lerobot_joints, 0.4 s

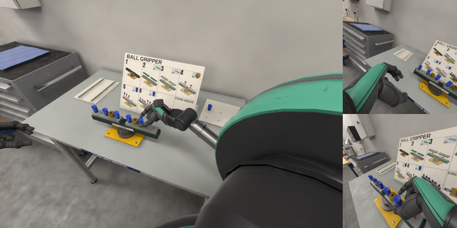R joints -18 26 7 124 26 -43 62, 462 -250 120, 48 59 -65, 81 -59 6, 18, tips 15 23 124, 15 71 126, 6 43 72, -10 41 63, -22 39 57. L joints 35 13 -6 78 61 -73 12, 588 93 183, -15 -75 -64, -98 20 0, 40, tips 15 -19 124, 24 -75 125, 7 -74 125, -10 -40 66, -22 -39 59. Torso joints 365. Base. Head -42 43. Camera 73 -55 567, 53 -49 -70, -67 -74 2
{"right_j1.pos": -18.1, "right_j2.pos": 25.6, "right_j3.pos": 7.0, "right_j4.pos": 124.5, "right_j5.pos": 25.9, "right_j6.pos": -43.2, "right_j7.pos": 61.8, "right_grip.pos": 19, "right_thumb_x.pos": 14.6, "right_thumb_y.pos": 23.3, "right_thumb_z.pos": 124.3, "right_index_x.pos": 15.4, "right_index_y.pos": 70.7, "right_index_z.pos": 125.6, "right_middle_x.pos": 6.1, "right_middle_y.pos": 42.7, "right_middle_z.pos": 71.8, "right_ring_x.pos": -9.7, "right_ring_y.pos": 40.6, "right_ring_z.pos": 62.9, "right_little_x.pos": -21.5, "right_little_y.pos": 39.3, "right_little_z.pos": 57.1, "left_j1.pos": 35.1, "left_j2.pos": 12.7, "left_j3.pos": -6.3, "left_j4.pos": 78.3, "left_j5.pos": 61.1, "left_j6.pos": -72.6, "left_j7.pos": 11.7, "left_grip.pos": 42, "left_thumb_x.pos": 14.9, "left_thumb_y.pos": -19.3, "left_thumb_z.pos": 124.1, "left_index_x.pos": 24.1, "left_index_y.pos": -74.7, "left_index_z.pos": 125.4, "left_middle_x.pos": 6.7, "left_middle_y.pos": -74.2, "left_middle_z.pos": 125.0, "left_ring_x.pos": -9.6, "left_ring_y.pos": -40.2, "left_ring_z.pos": 66.1, "left_little_x.pos": -21.5, "left_little_y.pos": -39.3, "left_little_z.pos": 59.3, "t1.pos": 365.5, "forward.pos": 0.0, "left.pos": 0.0, "turn_left.pos": 0.0, "pan.pos": -42.0, "tilt.pos": 43.1}

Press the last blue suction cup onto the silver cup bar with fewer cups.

{"right_j1.pos": -24.6, "right_j2.pos": 28.0, "right_j3.pos": 15.9, "right_j4.pos": 132.1, "right_j5.pos": 31.7, "right_j6.pos": -46.5, "right_j7.pos": 62.3, "right_grip.pos": 19, "right_thumb_x.pos": 14.7, "right_thumb_y.pos": 23.0, "right_thumb_z.pos": 124.4, "right_index_x.pos": 14.8, "right_index_y.pos": 70.1, "right_index_z.pos": 125.5, "right_middle_x.pos": 6.0, "right_middle_y.pos": 43.8, "right_middle_z.pos": 74.3, "right_ring_x.pos": -9.7, "right_ring_y.pos": 40.5, "right_ring_z.pos": 65.9, "right_little_x.pos": -21.5, "right_little_y.pos": 39.3, "right_little_z.pos": 58.6, "left_j1.pos": 35.0, "left_j2.pos": 12.7, "left_j3.pos": -6.3, "left_j4.pos": 78.6, "left_j5.pos": 61.0, "left_j6.pos": -72.7, "left_j7.pos": 11.8, "left_grip.pos": 42, "left_thumb_x.pos": 15.1, "left_thumb_y.pos": -19.7, "left_thumb_z.pos": 124.2, "left_index_x.pos": 24.1, "left_index_y.pos": -74.4, "left_index_z.pos": 125.4, "left_middle_x.pos": 6.7, "left_middle_y.pos": -73.8, "left_middle_z.pos": 125.0, "left_ring_x.pos": -9.6, "left_ring_y.pos": -40.2, "left_ring_z.pos": 66.2, "left_little_x.pos": -21.4, "left_little_y.pos": -39.3, "left_little_z.pos": 59.4, "t1.pos": 365.5, "forward.pos": -0.1, "left.pos": 0.0, "turn_left.pos": 0.0, "pan.pos": -41.8, "tilt.pos": 43.0}
